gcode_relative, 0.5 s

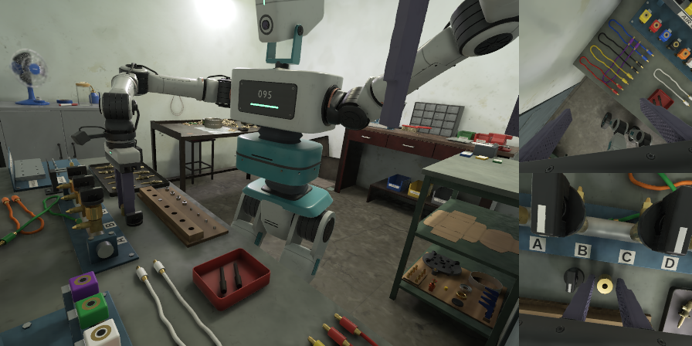R 489 -177 860, 0 0 -100, -22 -98 0, 40. L 464 464 1175, 0 0 -100, 59 -81 0, 128. Base. Camera 811 461 1195, -78 -54 -32, -59 81 8

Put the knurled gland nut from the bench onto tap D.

T1 G91 G1 X0.0 Y0.0 Z-3.0 A0.0 B0.0 C0.0 S0.3
